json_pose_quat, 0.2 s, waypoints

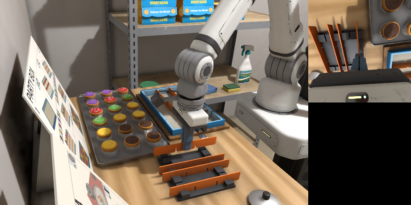R 515 204 828, 0 -1 -100, 5 -100 1, 1. Base. Camera 760 723 1250, -25 -85 -46, -96 27 2
{"arm": {"position": [0.515, 0.204, 0.828], "rotation": [0.003, 1.000, 0.026, -0.001], "gripper": 0.001}, "base": [0.000, 0.000, 0.000]}

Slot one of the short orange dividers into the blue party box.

{"arm": {"position": [0.508, 0.189, 0.849], "rotation": [-0.003, 1.000, 0.026, -0.001], "gripper": 0.000}}
